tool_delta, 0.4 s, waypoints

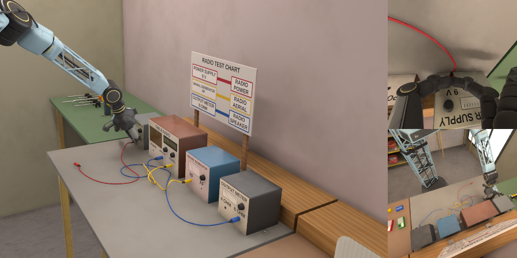R -251 636 1607, 28 89 36, -56 -15 82, 0, tips 0 -13 155, 30 125 157, 0 6 158, -30 124 157. Camera 680, 1 34 94, 100 -3 0

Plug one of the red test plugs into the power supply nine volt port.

R500500500t500500501i500501498m500501499r500502498
